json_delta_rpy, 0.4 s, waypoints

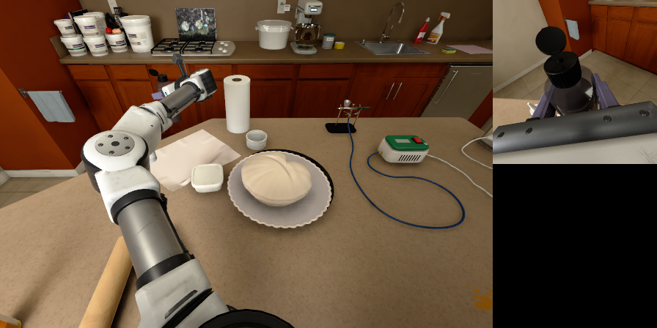R 988 298 1157, 52 78 -36, 84 -55 1, 53. Base. Head 0 42. Camera 254 1 1477, 74 0 -67, 0 -100 0

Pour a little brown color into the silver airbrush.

{"arm": {"position": {"x": -0.3, "y": -0.7, "z": 1.0}, "grip": 0.46}, "base": {"forward": -0.1, "left": 12.4, "turn_left": -0.1}}
